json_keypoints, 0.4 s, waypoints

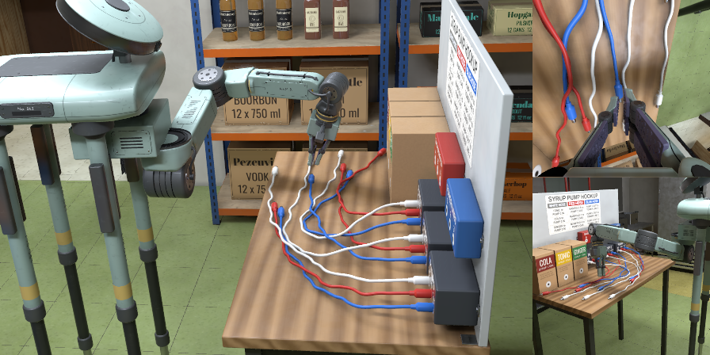R 597 287 88, -23 24 -94, -95 15 27, 7. Base. Camera 581 -1541 889, -6 90 -42, 100 5 -5
{"arm": {"points": [624.7, 257.8, 201.4, 610.3, 285.1, 84.6, 584.7, 289.1, 91.8]}, "base": [0.0, 0.0, 0.000]}

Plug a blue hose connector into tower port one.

{"arm": {"points": [584.0, 276.4, 188.0, 623.2, 298.8, 70.5, 547.1, 303.9, 70.8]}}
